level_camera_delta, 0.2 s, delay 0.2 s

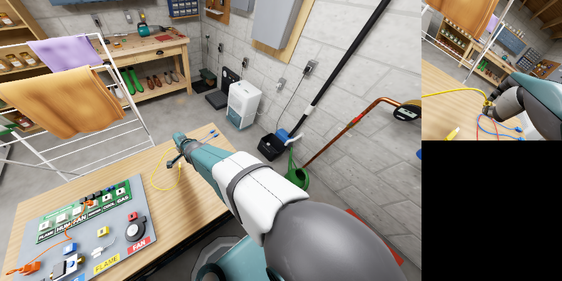R -151 541 379, -23 95 20, -38 -28 88, 2, tips 15 35 124, 16 59 125, 7 45 63. Base. Head 58 52. Camera 684, 0 79 62, 100 0 0

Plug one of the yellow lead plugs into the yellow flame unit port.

R526501507485535539498t500505498i501494498m500499501 B500500500 E499500
